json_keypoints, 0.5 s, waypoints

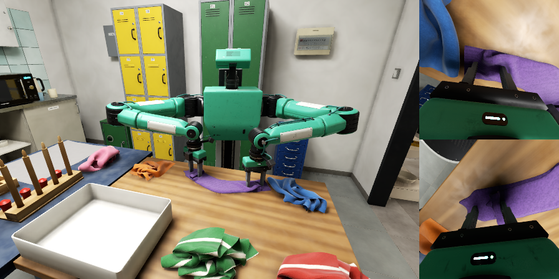R 417 -190 17, 0 1 -100, 71 70 1, 52. L 507 75 18, 1 0 -100, 17 -99 0, 52. Base. Camera 1233 -104 516, -93 -2 -38, -2 100 0
{"right": {"points": [416.5, -191.3, 137.1, 391.3, -215.7, 16.8, 442.6, -164.8, 17.4]}, "left": {"points": [505.6, 74.7, 137.6, 513.0, 39.4, 17.6, 500.7, 110.4, 17.6]}, "base": [0.0, 0.0, 0.000]}

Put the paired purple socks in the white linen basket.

{"right": {"points": [417.4, -191.1, 180.2, 391.9, -216.0, 60.1, 443.1, -165.1, 60.4]}, "left": {"points": [505.7, 76.5, 183.8, 513.1, 41.3, 63.7, 500.7, 112.5, 63.8]}}
